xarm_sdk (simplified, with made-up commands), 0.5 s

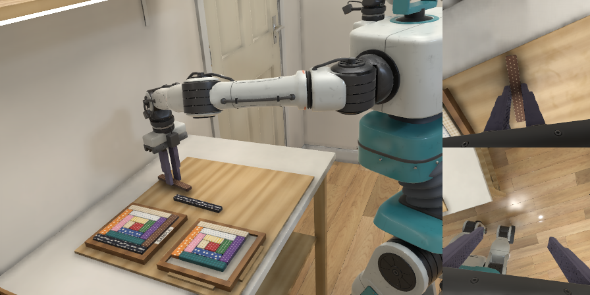R 316 -197 251, 0 0 -100, 0 -100 0, 128. L 568 418 39, 0 0 -100, 17 -98 0, 21. Camera -473 916 669, 75 -50 -43, -59 -80 -11
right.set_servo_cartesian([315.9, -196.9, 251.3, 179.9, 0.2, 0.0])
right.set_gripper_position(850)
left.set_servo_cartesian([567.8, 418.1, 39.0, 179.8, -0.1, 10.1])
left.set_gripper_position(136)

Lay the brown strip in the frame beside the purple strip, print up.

right.set_servo_cartesian([315.5, -197.1, 251.4, 179.9, 0.2, 0.0])
left.set_servo_cartesian([480.5, 430.5, 66.5, 179.9, 0.0, -6.6])
left.set_gripper_position(103)
